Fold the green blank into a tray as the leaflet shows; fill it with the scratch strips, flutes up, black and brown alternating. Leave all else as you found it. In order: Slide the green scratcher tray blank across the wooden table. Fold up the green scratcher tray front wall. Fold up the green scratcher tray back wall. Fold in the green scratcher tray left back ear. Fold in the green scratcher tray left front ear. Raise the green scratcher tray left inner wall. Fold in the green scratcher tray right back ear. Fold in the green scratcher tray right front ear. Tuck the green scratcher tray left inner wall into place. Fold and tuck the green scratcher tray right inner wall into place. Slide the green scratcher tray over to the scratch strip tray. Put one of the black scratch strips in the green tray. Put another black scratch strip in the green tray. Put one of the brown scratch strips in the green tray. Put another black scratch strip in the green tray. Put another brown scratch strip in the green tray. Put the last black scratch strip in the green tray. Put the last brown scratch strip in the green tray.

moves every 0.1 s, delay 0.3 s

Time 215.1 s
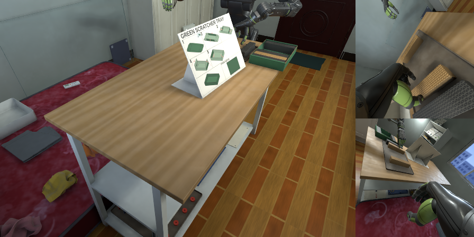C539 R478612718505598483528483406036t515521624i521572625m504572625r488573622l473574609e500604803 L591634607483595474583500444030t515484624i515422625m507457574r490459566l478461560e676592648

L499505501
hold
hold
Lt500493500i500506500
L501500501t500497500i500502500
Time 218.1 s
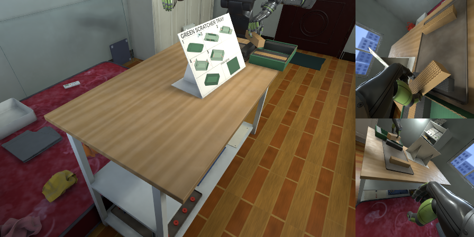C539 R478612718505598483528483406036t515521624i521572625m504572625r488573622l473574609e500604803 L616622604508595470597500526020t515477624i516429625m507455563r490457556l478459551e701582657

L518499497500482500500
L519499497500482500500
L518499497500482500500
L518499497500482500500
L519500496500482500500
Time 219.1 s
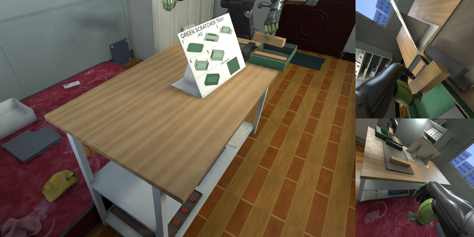C539 R478612718505598483528483406036t515521624i521572625m504572625r488573622l473574609e500604803 L637623600525595482560500580020t515477624i516429625m507455563r490457556l478459551e708580662

hold
hold
hold
hold
hold
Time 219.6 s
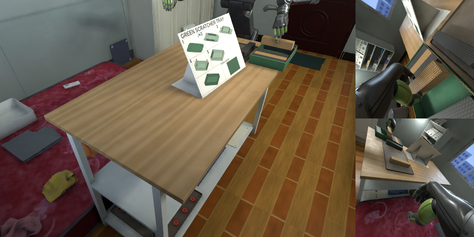C539 R478612718505598483528483406036t515521624i521572625m504572625r488573622l473574609e500604803 L647625595526595484553500585020t515477624i516429625m507455563r490457556l478459551e711578664

L499499501
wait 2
L500499501
hold
L500500500
L500502498498499501500
L499504496497499502500
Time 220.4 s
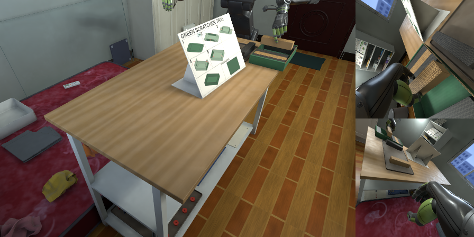C539 R478612718505598483528483406036t515521624i521572625m504572625r488573622l473574609e500604803 L647625595527595483554500584020t515477624i516429625m507455563r490457556l478459551e711578664

L500508497498500502500
L500512498499500501500
L501515499
L500518500
L500519500e498503499
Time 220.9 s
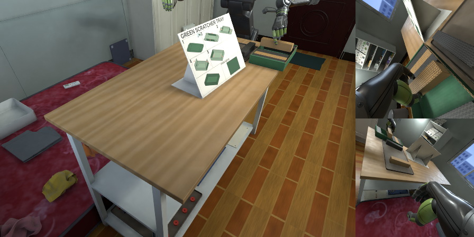C539 R478612718505598483528483406036t515521624i521572625m504572625r488573622l473574609e500604803 L646628594525595481553503585020t515477624i516429625m507455563r490457556l478459551e711578665

L500519500
L501514499
L501510500
hold
L500501501
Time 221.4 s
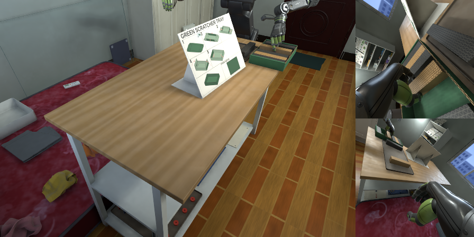C539 R478612718505598483528483406036t515521624i521572625m504572625r488573622l473574609e500604803 L646638593525595481553503585020t515477624i516429625m507455563r490457556l478459551e710581665

hold
hold
Lt501490498i500511498l500499500
Lt500497499i500504499l500499500
L500499500t500501500i500499500l500501500
Lt500503500i501497500l500501500
Lt501504500i501496500
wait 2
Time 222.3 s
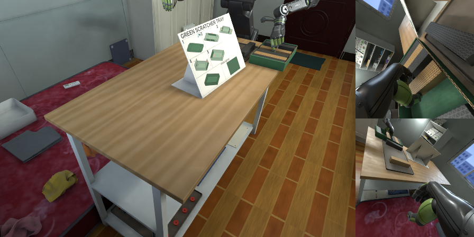C539 R478612718505598483528483406036t515521624i521572625m504572625r488573622l473574609e500604803 L646640593525595481553503585022t514478624i515428625m507455563r490457556l478458551e710582665

Lm500501505r500502504l501500503
Lt500501500i499500500m500502507r500501504l501501503
Lm500501508r500502507l501501506
L501499501499500501500m500500506l500500504
L502497501493500504500m500500505r500500504l501500502
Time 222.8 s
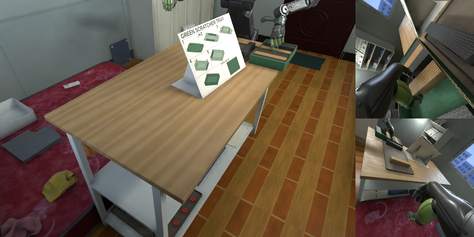C539 R478612718505598483528483406036t515521624i521572625m504572625r488573622l473574609e500604803 L646640593525595481553503585027t515482624i516424625m507455563r490458556l478459551e710582665

L503496502488500507500r500500502l500500502
L503496503486500509500r500500502
L502495503485500510500l500500502
L502496503484500510500r500500502
L502497502486500510500l501500501
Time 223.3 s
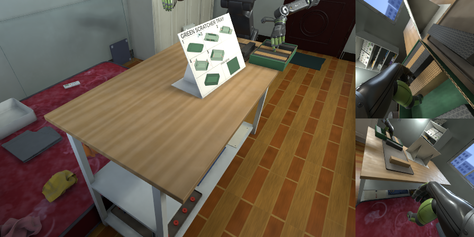C539 R478612718505598483528483406036t515521624i521572625m504572625r488573622l473574609e500604803 L647639593520594472552514584027t515482624i515424625m507457574r490459564l478460557e713580667

L497497496492501506500
L492498489l501501501
L490499485
L490500485
L493499489
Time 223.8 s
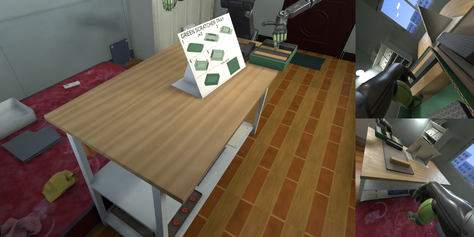C539 R478612718505598483528483406036t515521624i521572625m504572625r488573622l473574609e500604803 L646638593505587450549541577027t515482624i515424625m507457574r490460566l479460559e718579672

L497499494
hold
L500498500t500499501
L500495501
L501491502
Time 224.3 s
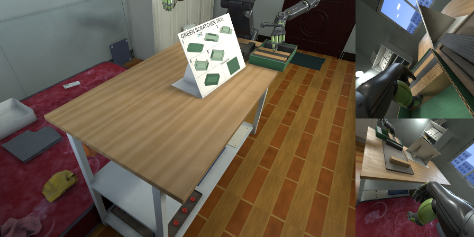C539 R478612718505598483528483406036t515521624i521572625m504572625r488573622l473574609e500604803 L642638587505586450549542577028t515483624i515424625m507457574r490460566l479461560e713584669

L502489503
L502488503501500500500
L502489503507500496500
L502489502513500491500
L500489502516500490500
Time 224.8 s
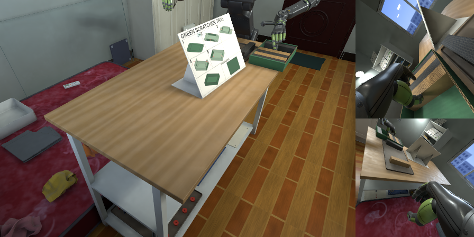C539 R478612718505598483528483406036t515521624i521572625m504572625r488573622l473574609e500604803 L642635587505586450549542576027t515483625i515424625m507457574r490460566l479461560e714582670

L500490503516501490500
L499491504515503489500
L497491504514505490500
L492494505509511494500
L488497506504517497500
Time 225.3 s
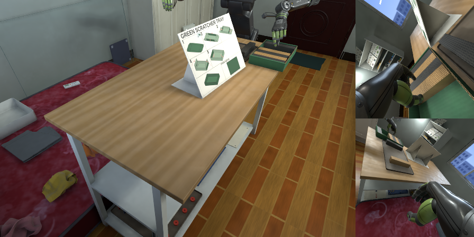C539 R478612718505598483528483406036t515521624i521572625m504572625r488573622l473574609e500604803 L644629589517594469553517583027t515482625i515424625m507457574r490460566l479461560e712579665

L488499506501519499500
L488499505500519500500
L488499505500519500500
L487499505500519500500
L487499505500519500500
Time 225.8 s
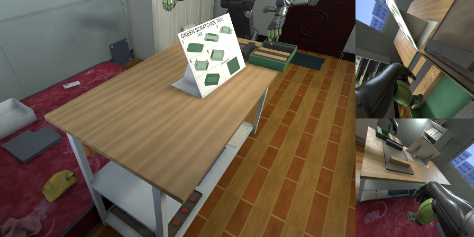C539 R478612718505598483528483406036t515521624i521572625m504572625r488573622l473574609e500604803 L639627592522595478572500570027t515482625i515424625m507457574r490460566l479461560e708579662

L487499505500519501500
L487499506500520501500
L487499506499520500500
L488500505499519500500
L487500505500519500500
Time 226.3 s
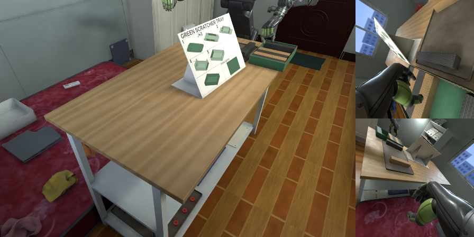C539 R478612718505598483528483406036t515521624i521572625m504572625r488573622l473574609e500604803 L632627594513595472592499540027t515482625i515424625m507457574r490460566l479461560e707579661

L487499505500519500500e491501493
L488499505500520500500e489502492
L488499505500520500500
L487499505500519500500
L487500505500519500500
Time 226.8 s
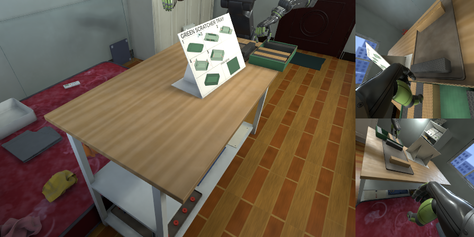C539 R478612718505598483528483406036t515521624i521572625m504572625r488573622l473574609e500604803 L624627596502595469600500505027t515482625i515424625m507457574r490460566l479461560e703581658

L485500506500519501500
L481502507500519501500
L477504508500518500500
L479505507500515499500
L483503506500511500500
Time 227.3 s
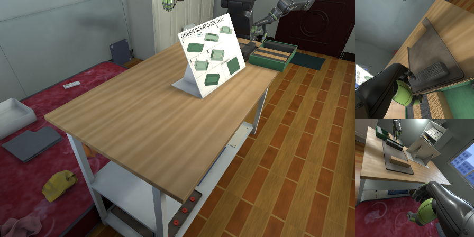C539 R478612718505598483528483406036t515521624i521572625m504572625r488573622l473574609e500604803 L616627598490595471595500469027t515482625i515424625m507457574r490460566l479461560e695585653

L491501504
hold
L502499501500500500500
hold
L501501500t500503499i500497500
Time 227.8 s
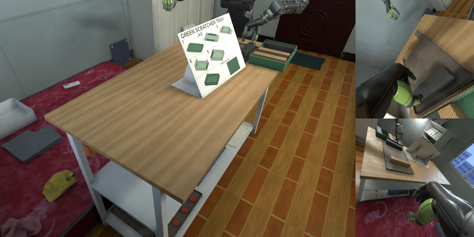C539 R478612717505598483528483406036t515521624i521572625m504572625r488573622l473574609e500604803 L606630601484595474585500447027t515482625i515424625m507457574r490460566l479461560e685588649

L501509500
L501517500
L501517500
L501513500
L501510501
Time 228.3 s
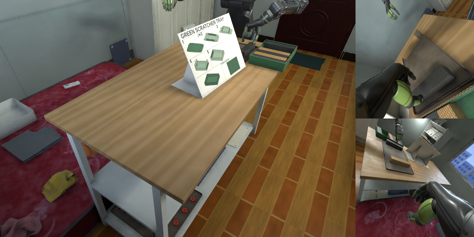C539 R478612718505598483528483406036t515521624i521572625m504572625r488573622l473574609e500604803 L606631601484595474585500447030t515484624i515422625m507457574r490460566l479461560e685588649

L501508501
hold
hold
hold
L501499501
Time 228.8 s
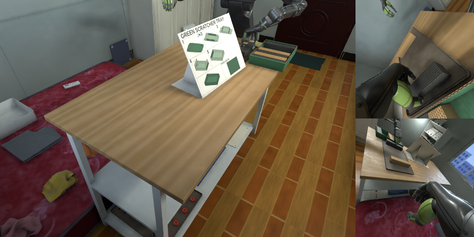C539 R478612718505598483528483406036t515521624i521572625m504572625r488573622l473574609e500604803 L606639601484595474585500447031t515485624i515421625m507457574r490460566l479461560e684591650

hold
L502499501
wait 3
Lt500489500i500511500
L501500500t500495500i500504500r500500499l500500499
Li500504500l500500499
L500500501i500502500
